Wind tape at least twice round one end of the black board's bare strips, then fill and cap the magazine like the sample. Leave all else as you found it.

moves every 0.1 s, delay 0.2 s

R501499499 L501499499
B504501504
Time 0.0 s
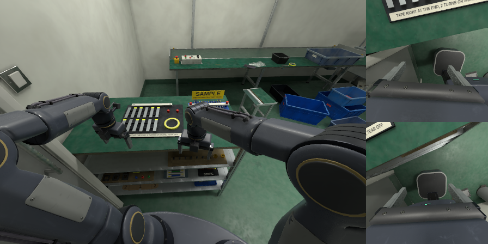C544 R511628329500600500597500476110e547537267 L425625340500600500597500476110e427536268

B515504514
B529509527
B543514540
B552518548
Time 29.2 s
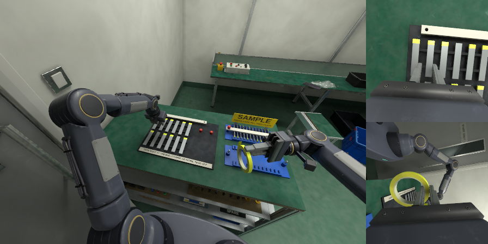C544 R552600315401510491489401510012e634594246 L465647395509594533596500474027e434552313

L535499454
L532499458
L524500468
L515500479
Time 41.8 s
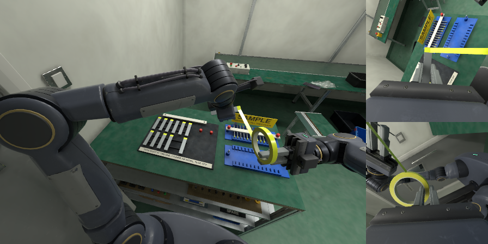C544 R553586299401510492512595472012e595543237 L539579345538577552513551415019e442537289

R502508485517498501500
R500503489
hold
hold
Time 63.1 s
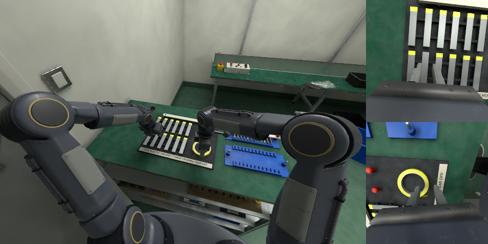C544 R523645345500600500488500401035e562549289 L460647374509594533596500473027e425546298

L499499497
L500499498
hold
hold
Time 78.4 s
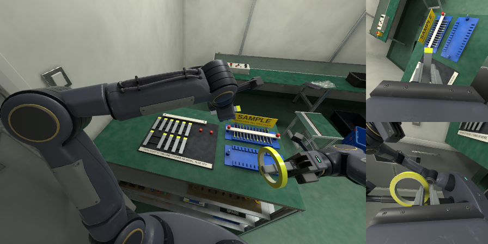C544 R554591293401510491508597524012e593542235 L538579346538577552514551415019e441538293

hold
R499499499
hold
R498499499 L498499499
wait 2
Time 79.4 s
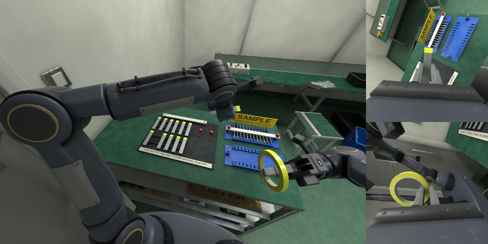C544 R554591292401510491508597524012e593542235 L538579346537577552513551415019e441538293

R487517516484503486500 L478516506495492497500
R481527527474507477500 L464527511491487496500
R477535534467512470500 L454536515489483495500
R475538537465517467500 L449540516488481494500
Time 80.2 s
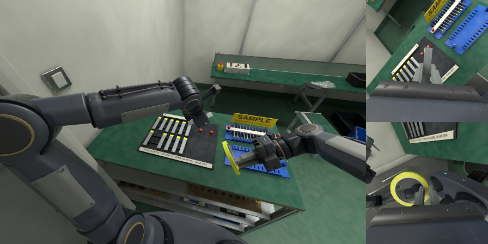C544 R543608307414551492551580468012e596543244 L518596353531582548541534415019e432538285

R480534537479533469500 L452538515490480496500
R480534537483535470500 L452538515491480496500
R480534538486537470500 L451539515492480497500
R481533536491538471500 L451538516492479497500e493506514
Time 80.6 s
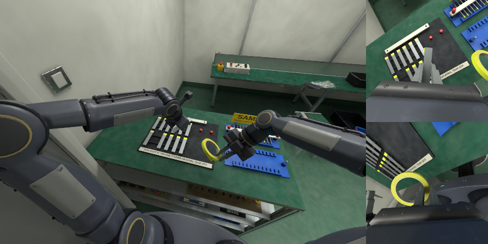C544 R534625324446584495553529420012e592545260 L496614360523588542567517428019e429538284

R482534534495537472500 L449540516492478497500
R486531528498530477500 L450540516493479497500
R491526518499520485500 L455538514494480498500
R497523510500512491500 L464533511495483499500
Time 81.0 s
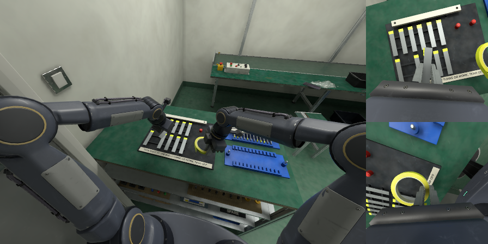C544 R526639339483599499510501400012e574546281 L475631367515592537586506450019e427541288

R499521504501507495500e488510514 L478526506497489499500
R500520502e494509512 L489519503499495500500
R501520500500501499500e496508511 L495517500499498500500
R501516499500500500518e497506509 L498516500500499500500
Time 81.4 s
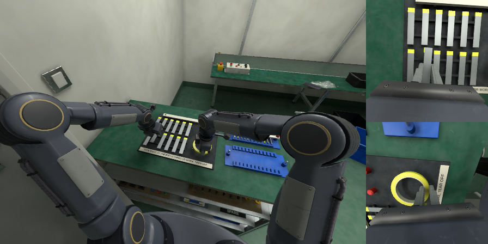C544 R523649345499600500489500401012e562550290 L460645372510594533596500471019e425544296

L499517499
R500503499 L501513499500500500510
L501506499500500500508
hold
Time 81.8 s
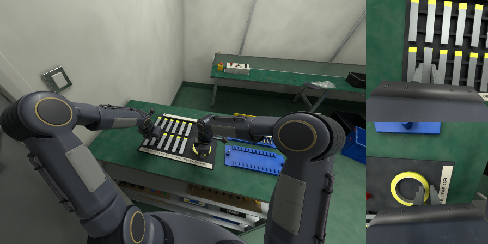C544 R523655345500600500488500401022e561552293 L459653373509594532596500473019e425547301

hold
hold
hold
L500495499
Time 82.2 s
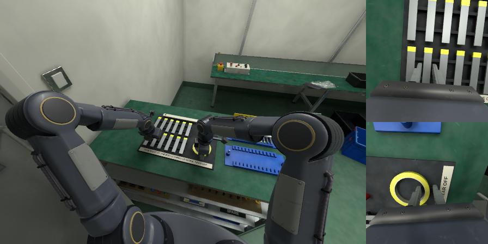C544 R523656345500600500488500401030e561552293 L459655373509594532596500473027e426547301

L500486499
R501494499 L501478499
R501484499 L501475500
R504472499501496503485 L501480501
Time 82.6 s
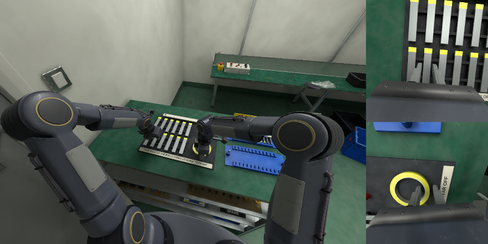C544 R523656345500600500488500401030e561552293 L459651372509594532596500473027e425547300

R511462499503486509500 L501490502
R520460499506475515500 L502500502
R528459499511466520500 L502502501501500500500
R530462499515463522500 L501502500
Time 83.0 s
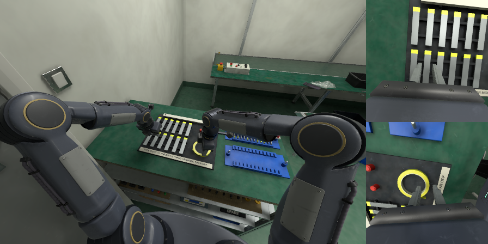C544 R526644345491600502501503400030e567549288 L459645373509594532596500473027e425545296

R532461498519461522500
R531462499522463521500e549510467
R529465499523466518500 L500500500
R524471499520473515500
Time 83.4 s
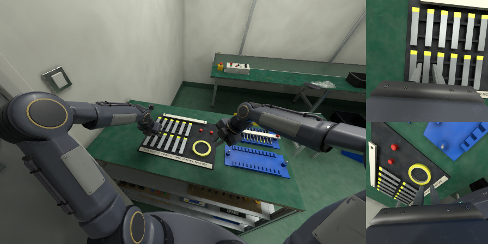C544 R537628345459590511545531416015e588548273 L459646374509594533596500473027e425545297

R516479499515482510500
R510487499510489507500
R505493499506494504500
R503497499503497502500
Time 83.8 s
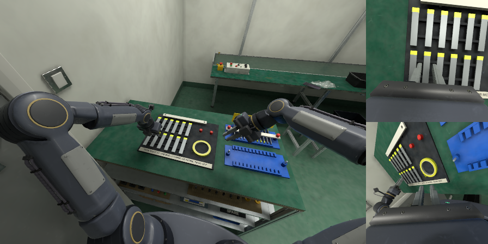C544 R546617345438577516560559446015e601552263 L459646374509594533596500473027e425545298

R501498499
R500499499501499500500
R500499499
hold
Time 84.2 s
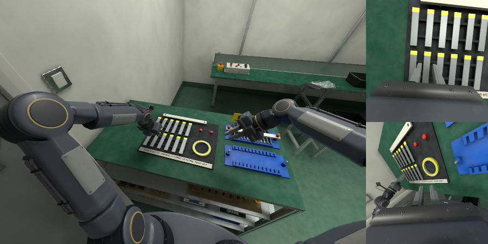C544 R547616345435575516560563451015e603553262 L459646374509594533596500473027e425545298

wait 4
L501499499
hold
hold
hold
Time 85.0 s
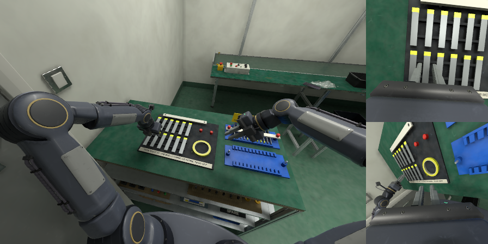C544 R547616345435575516561563452015e603553262 L459646374509594533596500473027e425545298

L500508499
L499516498
L499519498
L500515499500500500473
L500509499
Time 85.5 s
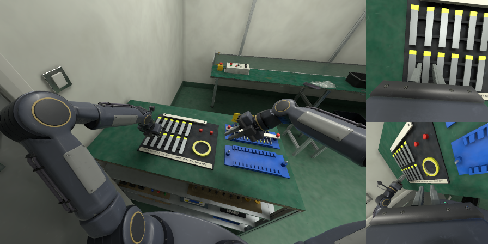C544 R547616345435575516561563452015e603553262 L459649374509594533596500473027e425546299

hold
hold
hold
hold
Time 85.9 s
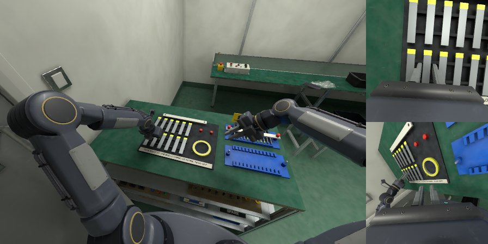C544 R547616345435575516561563452015e603553262 L459654374509594533596500473027e426547302

L500497499
R498502499 L501489499
R496505500 L505480498499500499500
R494509500 L522478494496498494500
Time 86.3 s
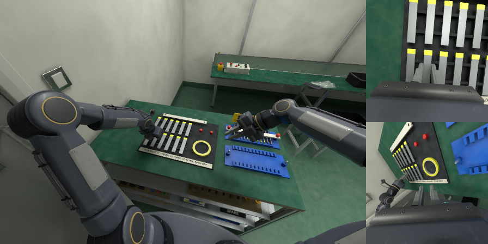C544 R547616345435575516561563452015e603553262 L459654374509594533596500473019e426547302

R493512501 L540482489493497489500
R492514501 L555487486490496486500e501505510
R491515502 L562490484488496484500
R492513501 L563493483487496484500
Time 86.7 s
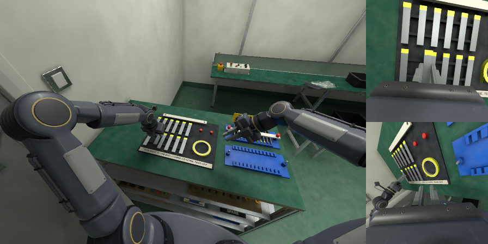C544 R545619346435575516561563452015e604554264 L467646372516595529597491476019e426546300

R492511501 L565493483486496483500
R495508500 L564492484486496484500
R496506500 L564492483485496484500
R497504499 L564491483485496485500
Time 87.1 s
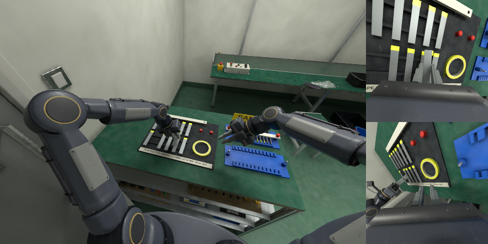C544 R542624347435575516561563452015e604555267 L490643366532593515594470484019e428549306

R497503500 L563492483484496486500
R498502500 L558492484485497488500e515521527
R499502499 L550493486487497489500
R499501499 L536494490490498492500
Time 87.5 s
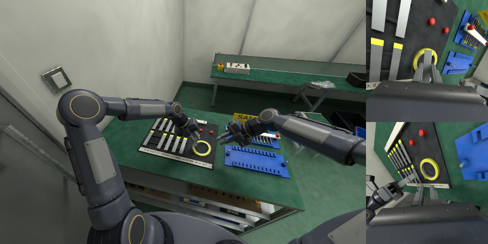C544 R541627347435575516561563452015e604556268 L516640360552586498586448498019e434555317

L524495493494499494500
R499500499 L513497496497499497500
R499500499 L507498498498499498500
hold
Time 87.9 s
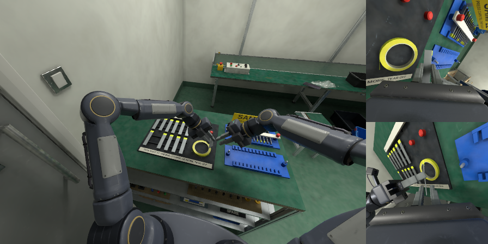C544 R540628347435575516561563452015e604556269 L536638355563576485578438511019e438561324

R499500499 L501499499
hold
hold
hold
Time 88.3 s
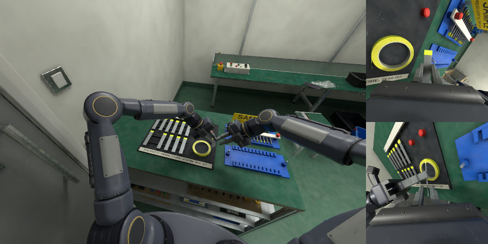C544 R540628347435575516561563452015e604556269 L538637355565575485576437513019e439562325

R495504500
R491510501
R489512501501499500500
R490511501501499500485
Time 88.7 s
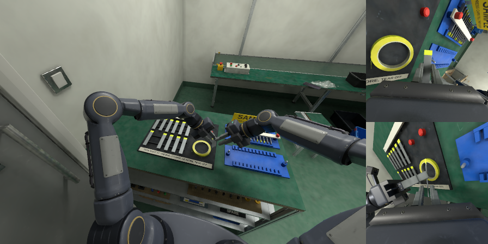C544 R539629348435575516561563452015e604557269 L538637355565575485576437513019e439562325

R493506501
R497502500
hold
hold
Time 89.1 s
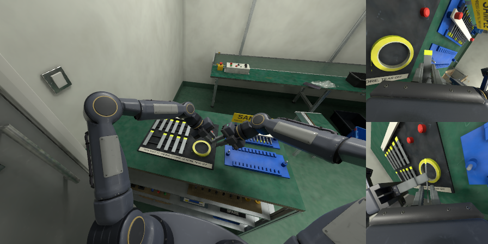C544 R535633348435574516561564453015e604559273 L538637355565575485576437513019e439562325

hold
L500500498500501500510
L500500498500501500508
hold
hold
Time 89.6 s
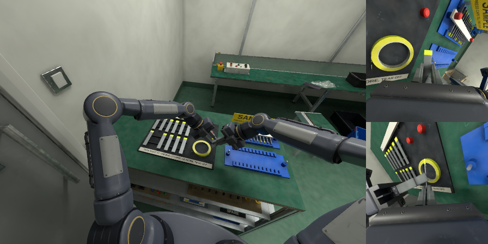C544 R536633348435575516561563453002e604559273 L538637355565575485576437513019e439562325

R502500498 L498499500
R510504496501500498500 L489496502503500502500
R522509493502499495500 L477495505508501506500
R541510489503498489500 L457504508520504516500
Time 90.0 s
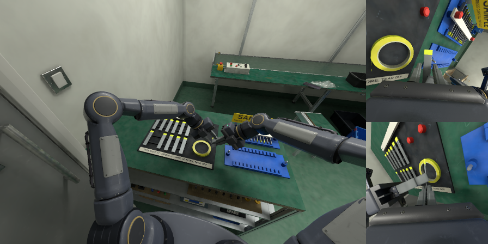C544 R536633348435574516561564453002e604559273 L538637354564575484576437512029e439562325

R555506484505497484500e502488474 L443516510530507526500
R564504482506496480500 L436520511533509531500
R567505481505496479500 L438518511530509532500
R566505482504495479500 L452513509522507526500
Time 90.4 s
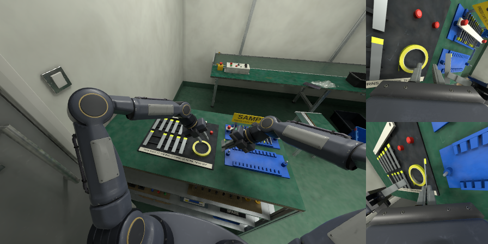C544 R547637345443580518568558456002e605556266 L526638357552585497585448499027e438552315

R567505482504495478500 L466508507515505519500
R567505482503495478500 L480504504508503512500
R567504481503495478500 L488502502504502507500
R563503482502495480500 L494501500502501504500
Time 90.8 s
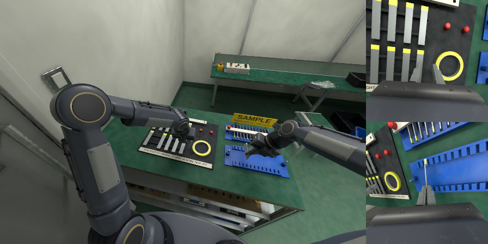C544 R578639337470593522587536466002e602549255 L503646362515594529596492475027e444544305

R557502484501495482500 L497500499
R544501488501496485500
R529501491500497490500e501500495
R515500495500499494500
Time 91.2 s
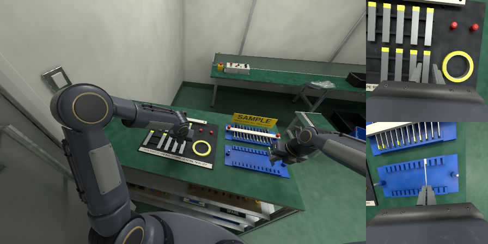C544 R602641331493597523595514473002e599546248 L499646362509594533596500473027e446543304

R509500497500500497500 L499500499
R504499499
R501499499500500499500
hold
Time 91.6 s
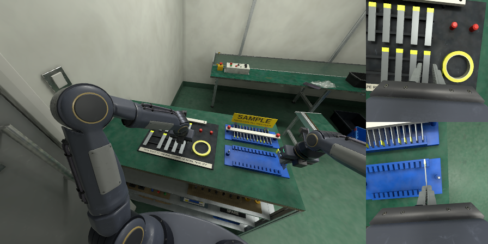C544 R613642328505597523597501476002e599546247 L499646362509594533596500473027e446543304

R499499499
hold
hold
hold
R497499498501499500500
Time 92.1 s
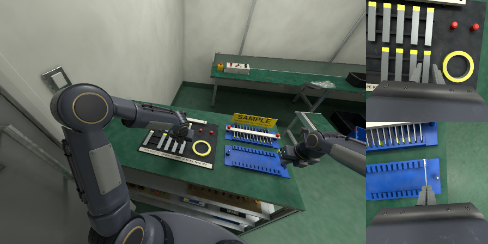C544 R614642328506597523597500476002e599546247 L499646362509594533596500473027e446543304

R496500498
R497504498
R498509500
R499514501499500500500
R500515501
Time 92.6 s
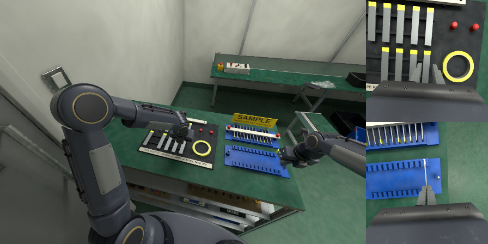C544 R613642328505597524597500477002e599546247 L499646362509594533596500473027e446543304

R500514502499500500500
R500512502499500500500
R500509502
R500506502 L499501500
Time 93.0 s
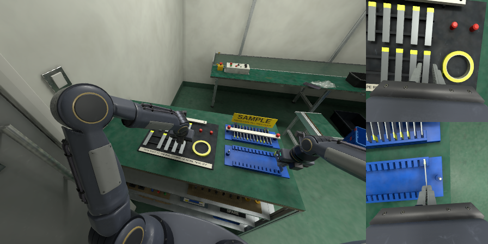C544 R613649328505597523597500477002e602548250 L499646362509594533596500473027e446543304

R500504501503500499500 L499507500e500504506
R499505499506500499500 L498514500
R499506498507500499500 L499517500
R499506498506500499510 L499516500501499500473
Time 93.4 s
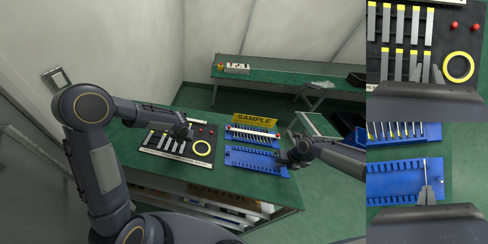C544 R614652330506597524597500477002e603549252 L499648363509594533596500473027e446544305

R499504498503500499507
L500503499500500500500
hold
L499500499
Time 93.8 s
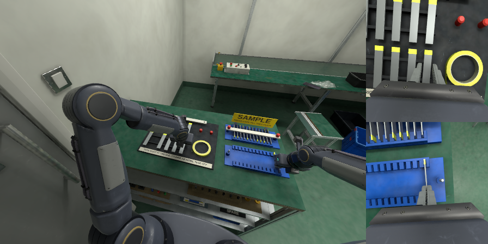C544 R614653329508594533597500477004e602548250 L499654363509594533596500474027e449545308

hold
R499496499 L499498499
R499486499 L500489499500500499500
R497475500500500501507 L505479498499499497500
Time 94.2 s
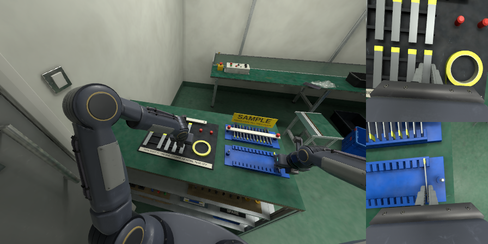C544 R613654329507594532597500477008e602548250 L499654363509594533596500473019e448545308

R482468503499502508500 L523477494494498491500
R465467507498504516500 L543481489488496485500
R447473512496505523500 L557485486484494480500
R437480515495506528500e510508510 L563488484482494477500
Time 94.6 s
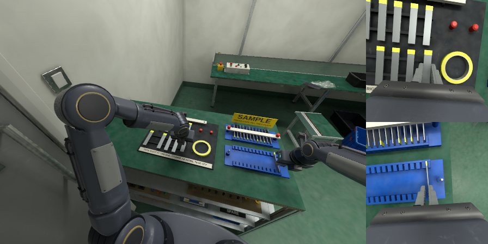C544 R611646330504595532597504476008e600546247 L503647362514594530597494475019e446544306

R430482516493506531500e515513516 L567489484479494476500
R431482515492506531500e516515519 L566489484478494478500
R433482515491506529500e514516523 L563488484478494480500
R440483513491505526500 L555489485481495482500
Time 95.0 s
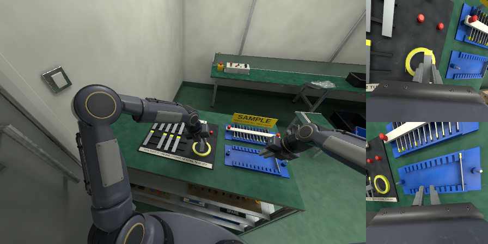C544 R591637335476593527589532468015e602548249 L524643357536592512593465486019e446550315

R453486509492503521500 L541492489485497486500
R469490506494502514500 L526494493490498491500
R481494503497501508500 L515496495494499495500e503513511
R489496501499501504500 L508498497497499498500e501509507
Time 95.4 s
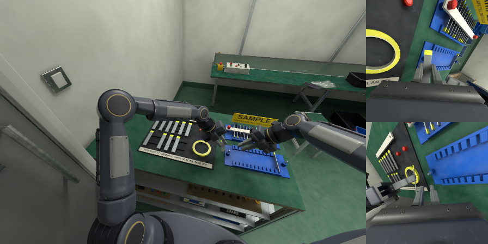C544 R563629341442579518567559455015e606554257 L550638351561579489579440508019e450561325

R495498500499500502500 L503499498498500499500e501506504
R497499500 L501499498e501503502
R499500500500500501500 L500499499
L500499499
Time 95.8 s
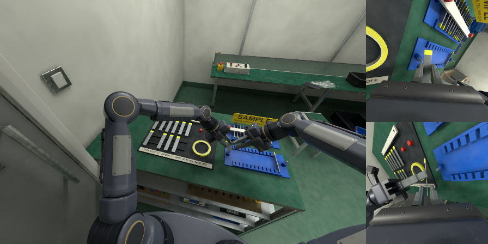C544 R558628342436575516561563452015e607555260 L555637350564575484577437513019e451564328

hold
R499499499
hold
hold
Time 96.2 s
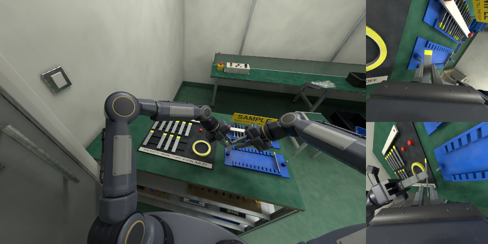C544 R558628342435574516561563452015e607556260 L555637349564575484576437513019e451564328

R495504500
R491510501
R488513501500501500500
R489511501499501499485
R493506500
R497502500500500500500
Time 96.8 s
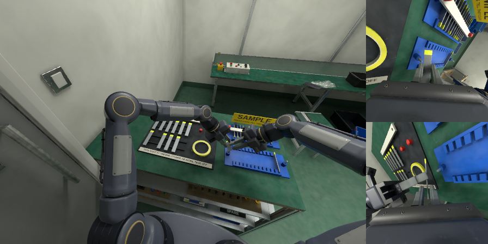C544 R555630342435574516561563452015e608557262 L555637349564575484576437513019e451564328

hold
hold
hold
L499500499500500500510
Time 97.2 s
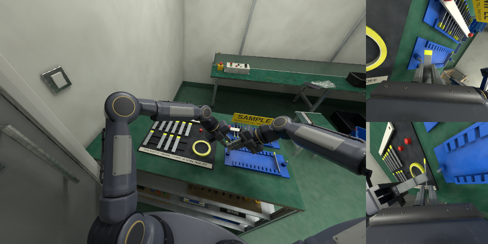C544 R553633343435575516560563451003e608557264 L555637349564575484576437513019e451564328

L499500499500500500508
hold
hold
hold
hold
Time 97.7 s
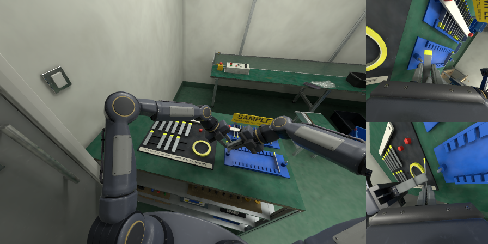C544 R553633343435575516560563451002e608557264 L555637349564575484577437513028e451564328

R501500498501500499500 L498498500
R511504496502499496500 L491494503502500501500
R524509493503498492500 L482492509505500503500
R543511488505497483500 L468499522511502508500
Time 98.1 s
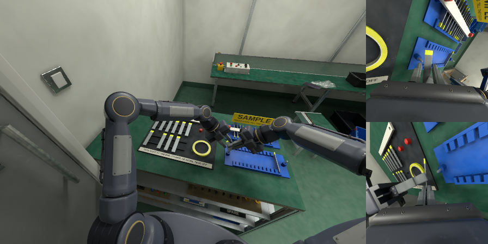C544 R554633343436575516561563452002e608557263 L555637350564575484577437513027e451564328

R558510484507495475500 L457508534518504514500
R567508481508492470500 L451512541521505517500
R571507480507491468500e487484477 L449513543522505519500
R568506481505492469500 L448513544521505520500
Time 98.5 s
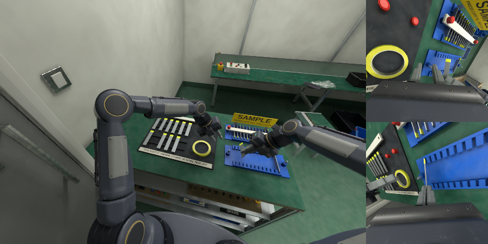C544 R573638338457588520578548460002e605553257 L541638360553585497585447499027e448559324

R564505483503492470500 L448512543520506522500
R549504487502493477500 L452511539517506521500
R535502491501495483500 L456509536515505519500
R519501494500498491500 L468506526511503514500
